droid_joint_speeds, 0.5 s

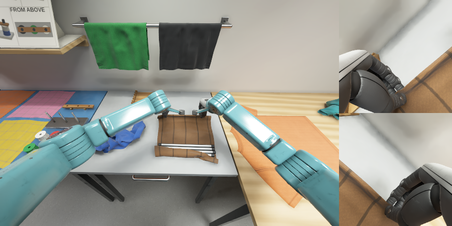R joints 57 24 -47 85 20 -72 43, 649 -165 804, 8 0 -100, 100 -1 8, 0, tips 16 42 122, 21 55 124, 4 56 123. L joints 71 8 -70 71 22 -71 61, 650 22 806, 8 0 -100, -100 1 -8, 0, tips 16 -42 123, 21 -55 124, 5 -54 123. Torso joints 234. Base. Head 0 45. Camera 180 0 1290, 71 0 -71, 0 -100 0

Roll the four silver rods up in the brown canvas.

[-0.10, 0.11, 0.02, 0.35, -0.12, -0.08, 0.12, 1.00, 0.000, 0.001, 0.002, 0.000, 0.000, 0.000, 0.000, 0.000, 0.000, -0.05, 0.12, -0.02, 0.38, -0.16, -0.17, 0.15, 0.99, 0.000, 0.000, 0.000, 0.000, 0.000, 0.000, 0.000, 0.000, 0.000, 0.000, 0.000, 0.000, 0.000, 0.00, 0.00]
